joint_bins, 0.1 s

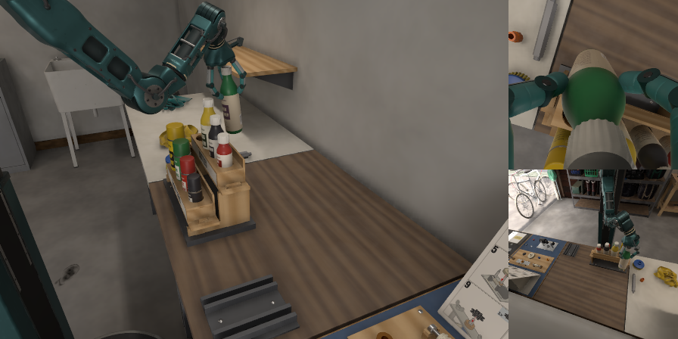R joints -30 35 97 31 -93 130, 520 313 328, 24 9 -97, -3 -99 -10, 51, tips 0 -34 152, 30 17 152, -29 17 152. Torso joints 841. Base. Camera 306 -741 619, 24 85 -47, 96 -28 -1

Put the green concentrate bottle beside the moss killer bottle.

122 128 145 122 118 145 63 128 128 128 128 128 128 128 128 128 128 128 128 128
